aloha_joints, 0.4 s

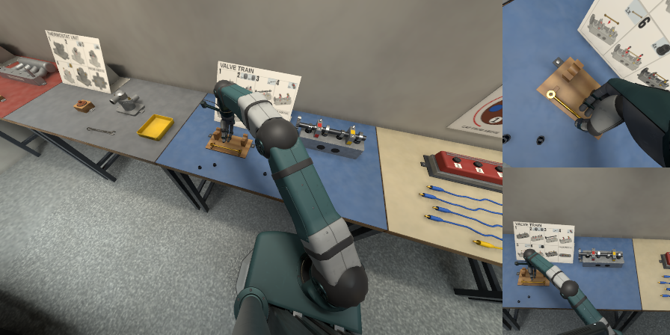R joints -42 56 52 72 45, 507 456 77, -60 3 -80, 80 -4 -60, 15, tips 15 32 124, 21 62 125, 4 62 126. Torso joints 602. Base. Camera 7 191 680, 52 14 -84, 26 -97 0
[-0.741, 0.971, 0.916, 1.253, 0.791, 0.16, 0.015, 0.032, 0.124, 0.021, 0.062, 0.125, 0.004, 0.062, 0.126, 0.602, 0.000, 0.000, 0.000]

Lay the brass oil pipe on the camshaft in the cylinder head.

[-0.745, 0.988, 0.917, 1.236, 0.795, 0.16, 0.015, 0.031, 0.124, 0.021, 0.062, 0.125, 0.004, 0.061, 0.126, 0.602, 0.000, 0.000, 0.000]
